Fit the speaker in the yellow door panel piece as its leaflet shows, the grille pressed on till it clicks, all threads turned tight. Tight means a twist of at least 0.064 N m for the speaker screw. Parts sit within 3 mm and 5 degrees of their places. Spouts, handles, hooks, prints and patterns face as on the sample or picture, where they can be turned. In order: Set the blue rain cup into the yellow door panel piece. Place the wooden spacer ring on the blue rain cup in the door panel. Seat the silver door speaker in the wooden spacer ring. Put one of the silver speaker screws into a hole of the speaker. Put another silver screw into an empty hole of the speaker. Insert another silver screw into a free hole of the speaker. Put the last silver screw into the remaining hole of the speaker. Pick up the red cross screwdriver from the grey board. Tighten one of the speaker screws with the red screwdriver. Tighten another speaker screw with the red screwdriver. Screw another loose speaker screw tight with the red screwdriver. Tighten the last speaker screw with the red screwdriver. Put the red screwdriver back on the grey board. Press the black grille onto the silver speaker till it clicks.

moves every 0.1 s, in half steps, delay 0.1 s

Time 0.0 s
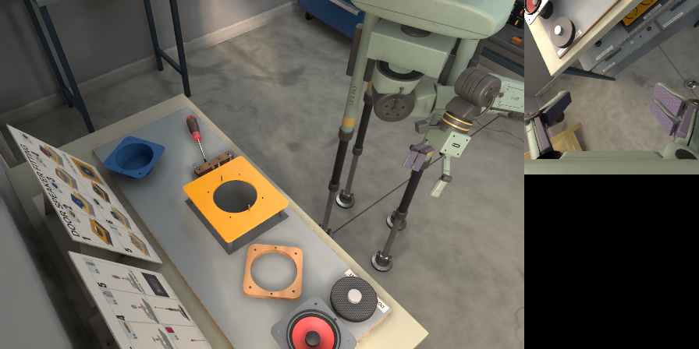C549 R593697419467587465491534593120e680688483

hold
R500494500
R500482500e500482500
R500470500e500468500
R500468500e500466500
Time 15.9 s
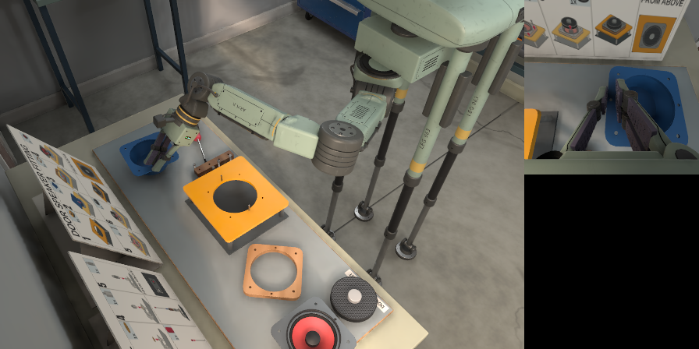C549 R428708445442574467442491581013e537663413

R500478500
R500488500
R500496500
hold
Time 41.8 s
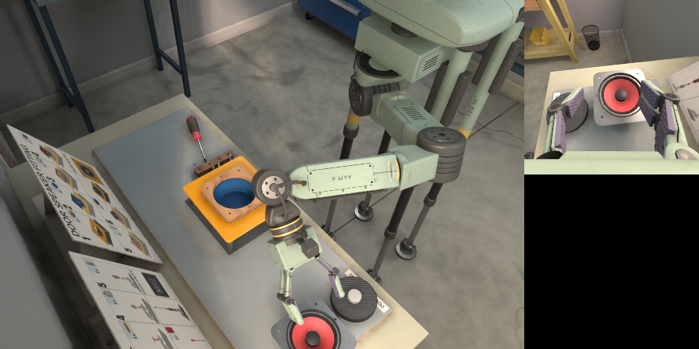C549 R525697341539567437415500448088e588661406

R509530484498494499500
R500520497
R497508500
hold
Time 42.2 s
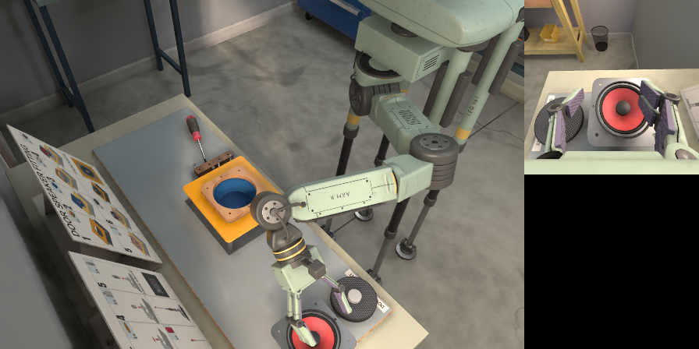C549 R528703336545566439419500441088e586664405

hold
R500512503
R500522503
R502528504
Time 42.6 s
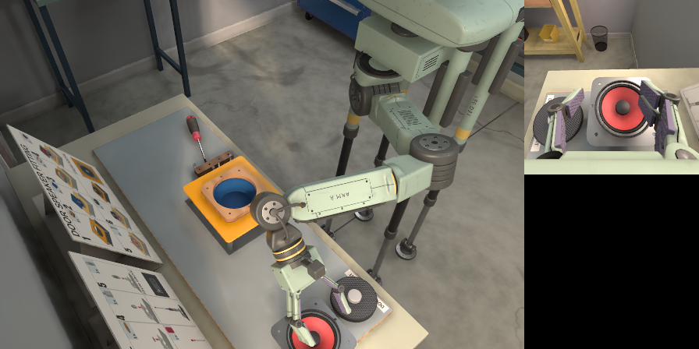C549 R528704336544566439419500441088e586664405

R500528503500498500500
R500526503
R499522502
R500512500
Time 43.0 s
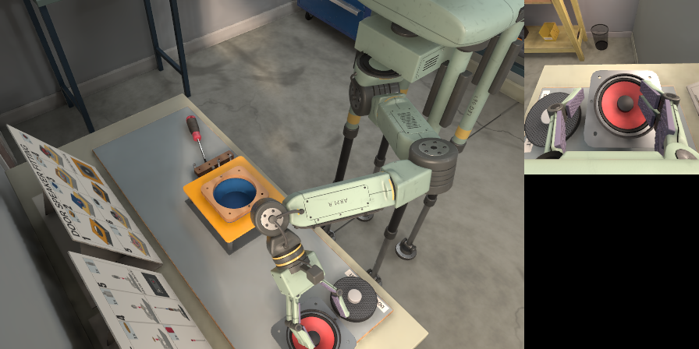C549 R528710336545566439419500441088e586667404

hold
hold
R500500500500500500493
hold
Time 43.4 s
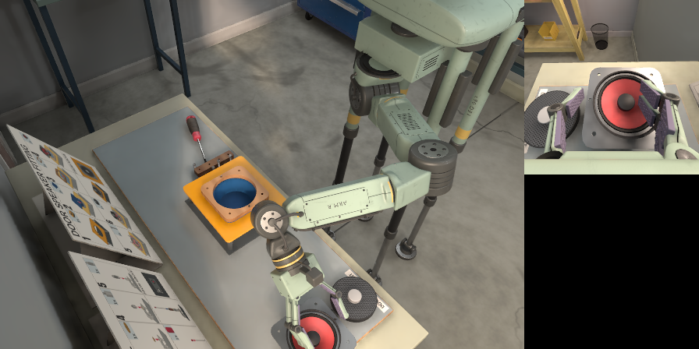C549 R528711336545566439419500441088e586668404

hold
hold
R500502500
R500504500
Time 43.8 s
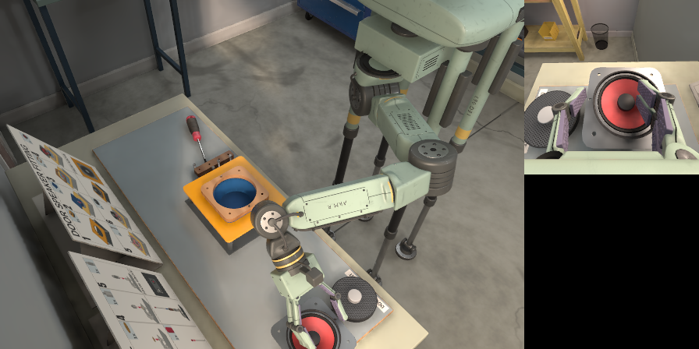C549 R528711336545566439419500441081e586668404

R500506500500500500488
hold
hold
hold
